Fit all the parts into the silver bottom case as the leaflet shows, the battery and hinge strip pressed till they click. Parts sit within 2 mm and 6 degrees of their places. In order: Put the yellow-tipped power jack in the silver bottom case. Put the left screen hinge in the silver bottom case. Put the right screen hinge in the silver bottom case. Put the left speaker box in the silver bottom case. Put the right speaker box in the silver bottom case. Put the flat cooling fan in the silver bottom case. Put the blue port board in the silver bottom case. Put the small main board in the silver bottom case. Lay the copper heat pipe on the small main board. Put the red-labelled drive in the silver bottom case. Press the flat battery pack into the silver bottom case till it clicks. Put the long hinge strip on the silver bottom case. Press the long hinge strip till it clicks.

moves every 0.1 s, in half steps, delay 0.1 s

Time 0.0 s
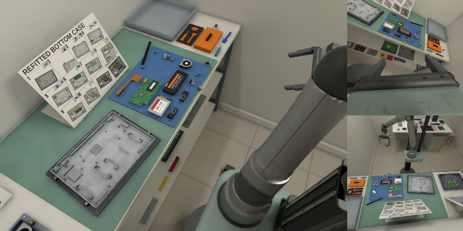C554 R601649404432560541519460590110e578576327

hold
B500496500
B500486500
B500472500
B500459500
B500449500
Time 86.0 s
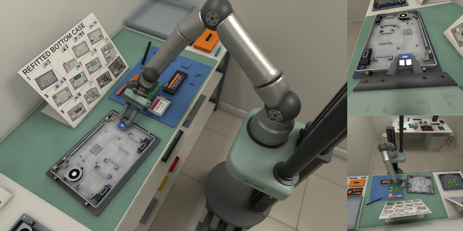C554 R452714392452555432418499557032e536611426

R500508500
hold
R500502500
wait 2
R500500500500500500510
R500500500500500500506
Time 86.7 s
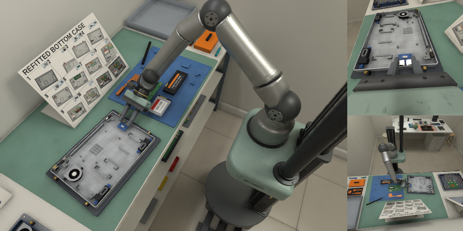C554 R452715392452555432418499557033e536612427

hold
hold
hold
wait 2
R500484502
R503468507500500500540
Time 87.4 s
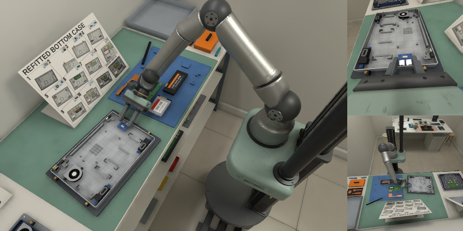C554 R452714392452555432418499557038e536611426

R512458526500498500540
R522456552500496500540
R531464574500494500520
R533474584500492500500
R534486591500492498500
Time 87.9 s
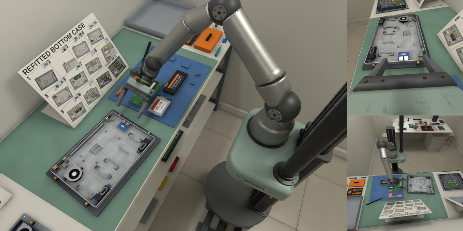C554 R458704405454555430416499554098e544605428

R536492591500492498500
R538502591500492500500
R538510589500494500500
R535520585500494498500
R530530576502494498500
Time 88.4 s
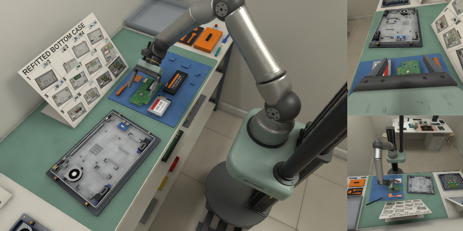C554 R469705432460556427412500548098e547610438

R518536550502496500500
R510532524500498500500
R505524509
R500514502
hold
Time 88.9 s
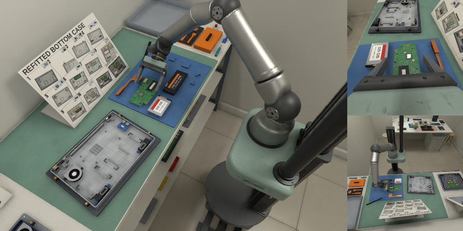C554 R472712440462556427411500546098e546617443

R498502500
hold
hold
hold
R500512500
R500522500
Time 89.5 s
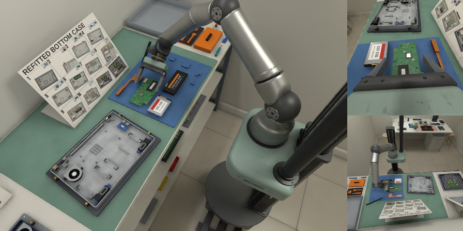C554 R472713440462557427411500546098e546617443

R500522500
R500518500
R500514500
R500508500
R500504500
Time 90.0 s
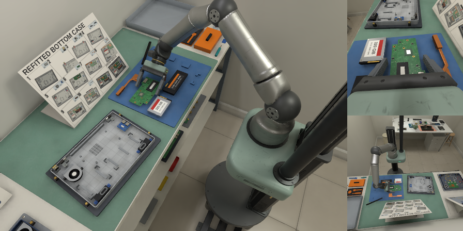C554 R472718440462556427411500546098e545620444

hold
R500500500500500500460
R500500500500500500460
R500500500500500500460
R500500500500500500490
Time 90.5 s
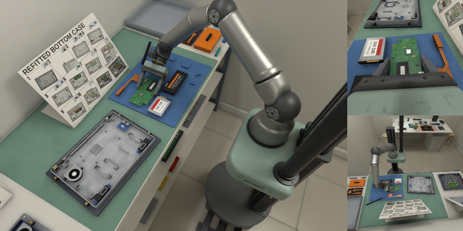C554 R472718440462556427411500546083e545620444

R500500500500500500490
R500500500500500500490
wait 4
R497484495
R492466487
R480454460
R468454438500502500500
R458460420500504500500
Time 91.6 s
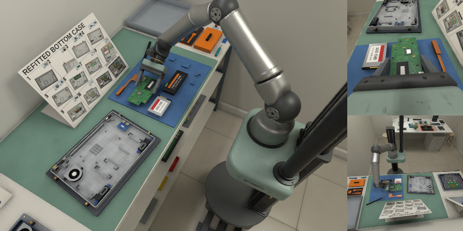C554 R468711434461556427412500547083e545614439

R454468411500506500500
R450476409
R450482409500504500500
R448488407500506502500
R451492405
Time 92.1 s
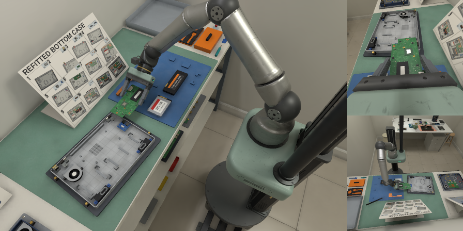C554 R455704409458557429414500551083e540608427

R450496407500504500500
R448498407500506500500
R448504407500506500500
R450510409500504500500
R452520411500504500500
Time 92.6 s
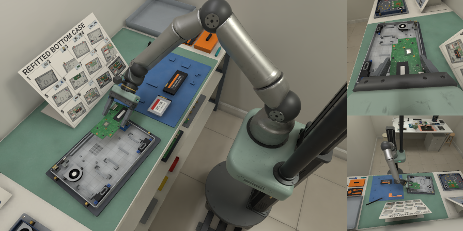C554 R440704383455556431416500554083e531609417

R455528416500506500500
R468536438
R481540465
R492530487
R497516495
